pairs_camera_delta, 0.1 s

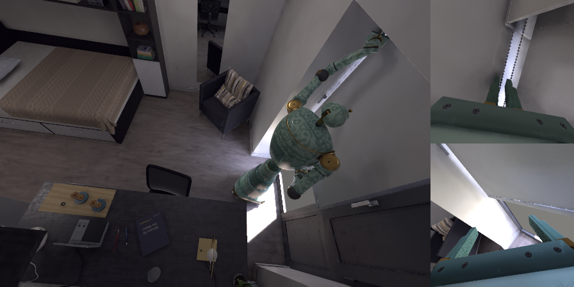R 827 209 1571, 49 -44 75, 67 74 0, 110. L 1132 -757 1106, 65 -70 30, 76 60 -26, 13. Base. Camera 2445, 11 -51 -85

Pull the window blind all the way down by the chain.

R: position x=+0 y=+0 z=+0 | L: position x=+5 y=-21 z=-38 rotation rx=+0.3 ry=+0.3 rz=-0.2
